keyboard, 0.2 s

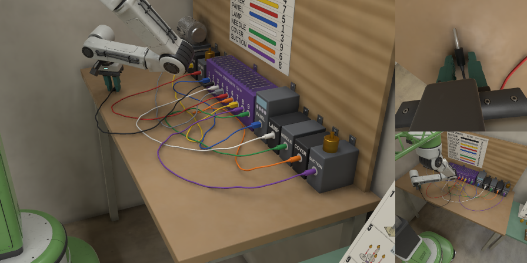R -340 697 1655, 6 97 24, 97 0 -24, 24. Base. Camera 1553, -1 48 88, 100 2 0

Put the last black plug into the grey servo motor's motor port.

> x24
